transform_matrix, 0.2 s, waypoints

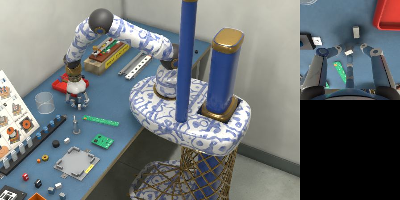R 471 149 23, -1 0 -100, -49 -87 0, 28, tips 0 -22 147, 19 11 147, -19 11 147. Base. Camera -530 1265 1275, 37 -67 -64, -87 -48 0
matrix: 0.874 -0.485 -0.010 0.471 -0.485 -0.874 0.001 0.149 -0.010 0.004 -1.000 0.023; gripper: 0.028; thumb: 0.000 -0.022 0.147; index: 0.019 0.011 0.147; middle: -0.019 0.011 0.147
base: 0.000 0.000 0.000

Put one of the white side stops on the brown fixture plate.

matrix: 0.874 -0.485 -0.009 0.470 -0.485 -0.874 0.002 0.149 -0.009 0.002 -1.000 0.022
